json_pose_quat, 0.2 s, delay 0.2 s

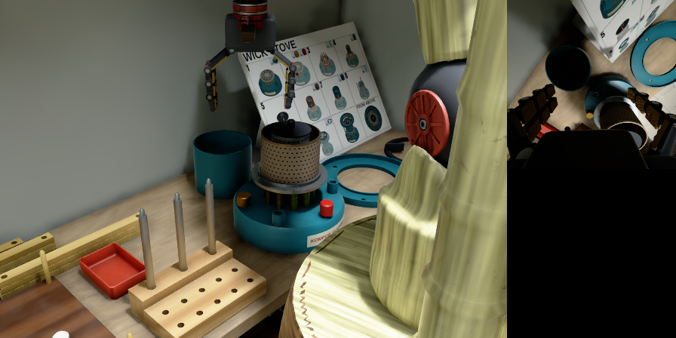R 553 -306 190, 0 1 -100, -77 -64 0, 132. Camera -80 435 564, 57 -68 -46, -77 -64 -1
{"arm": {"position": [0.553, -0.306, 0.190], "rotation": [0.003, -0.906, 0.423, 0.002], "gripper": 0.132}}

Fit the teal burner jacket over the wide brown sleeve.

{"arm": {"position": [0.613, -0.293, 0.142], "rotation": [0.002, -0.906, 0.423, -0.001]}}
